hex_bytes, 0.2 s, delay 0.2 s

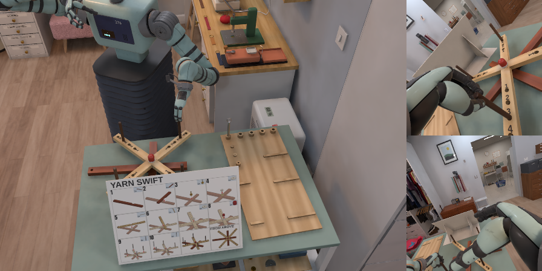R -436 687 1286, 85 42 -31, -33 -4 -94, 81, tips 13 -10 103, 18 89 104, 3 90 105. L -102 1023 1095, -5 98 -17, 11 17 98, 3, tips 13 -31 104, 20 -49 105, 5 -43 105. Base. Camera 1185, 0 72 70, 100 1 0

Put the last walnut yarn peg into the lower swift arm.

8008008008008008000008008008008008008008008008007F97F17BC800800800FFF8008008008008008008027F6814800800800
